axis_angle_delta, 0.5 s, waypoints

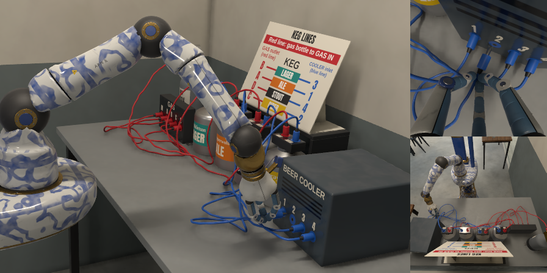R 606 -210 843, 41 13 -90, -16 -96 -21, 3, tips 0 -14 148, 5 4 148, -6 5 147. Base. Camera -122 -1206 1478, 45 83 -33, 89 -46 6

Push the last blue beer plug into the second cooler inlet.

position: 0.5 -0.7 -1.3; rotation: 0.00 0.02 1.00 1.0; gripper: 0.0; thumb: 0.0 0.8 -0.3; index: -0.8 -0.6 -0.5; middle: 0.5 -0.5 -0.3
base: 0.0 0.0 0.0
